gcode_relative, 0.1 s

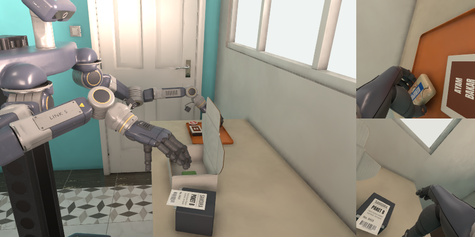R 489 -298 231, 33 -7 -94, 92 -20 34, 96, tips 15 -12 123, 21 106 124, 4 106 125, -13 107 122, -28 104 102. L 658 492 24, 17 33 -93, -89 45 0, 53, tips 15 -11 125, 21 -79 125, 4 -79 125, -13 -78 122, -28 -90 109. Base. Camera 557 -915 599, -6 93 -36, 100 7 2

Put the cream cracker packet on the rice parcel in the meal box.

T2 G91 G1 X-1.9 Y-2.9 Z15.9 A0.0 B0.0 C0.5 S37.8
